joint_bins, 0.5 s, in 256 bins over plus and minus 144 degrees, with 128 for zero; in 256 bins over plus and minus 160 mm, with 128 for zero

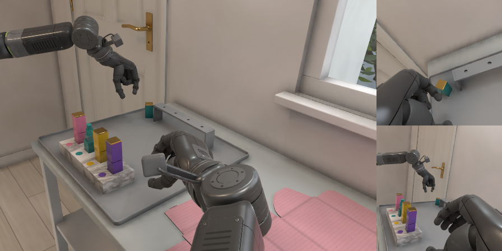R joints 57 78 -54 114 148 -38 -41, 431 -184 158, -9 71 -70, 66 57 50, 36, tips 15 21 124, 21 72 125, 4 72 125, -12 73 122, -28 75 109. L joints 88 47 -70 86 59 -70 55, 653 254 119, 3 -19 -98, -98 -21 1, 22, tips 15 -21 124, 15 -73 125, 7 -44 74, -10 -40 66, -22 -39 60. Torso joints 184. Base. Camera 149 -551 472, 62 65 -44, 74 -68 5

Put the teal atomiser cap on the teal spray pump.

128 128 128 128 128 128 128 97 128 128 128 128 128 128 128 128 128 128 128 128 128 128 128 129 122 126 120 120 123 144 57 128 128 128 128 128 128 128 128 128 128 128 128 128 128 128 128 128 128 128
